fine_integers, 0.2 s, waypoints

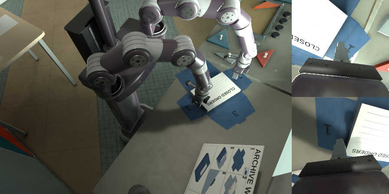R 390 73 39, 0 -1 -100, 11 99 -1, 0. L 508 348 37, -1 -1 -100, 11 99 -1, 0. Base. Camera 475 -443 1029, -33 37 -87, 86 51 -11
38993,7323,3896,-1778,-31356,106,0,50770,34833,3734,-1684,-31277,174,0,0,0,0

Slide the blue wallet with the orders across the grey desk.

38180,7477,2501,-6121,-30786,123,0,51843,34655,2492,-5895,-30807,84,0,-20,-7,0
